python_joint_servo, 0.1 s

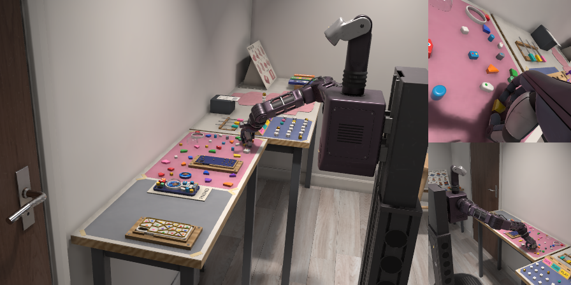R joints 74 81 -99 97 43 -60 91, 443 -494 819, 0 0 -100, 58 -82 0, 13, tips 14 21 90, 14 58 91, 6 37 62, -8 34 56, -18 33 50. Torso joints 621. Base. Camera 95 1316 1500, 25 -91 -34, -96 -27 3
arm.servo_j([1.298, 1.414, -1.727, 1.686, 0.756, -1.053, 1.588])
arm.gripper.move(0.013)
arm.move_thumb(0.014, 0.021, 0.090)
arm.move_index(0.014, 0.058, 0.091)
arm.move_middle(0.006, 0.037, 0.062)
arm.move_ring(-0.008, 0.034, 0.056)
arm.move_little(-0.018, 0.033, 0.050)
torso.move(0.621)
base.move(0.000, 0.000, 0.000)

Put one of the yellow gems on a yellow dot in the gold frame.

arm.servo_j([1.292, 1.411, -1.730, 1.682, 0.753, -1.048, 1.594])
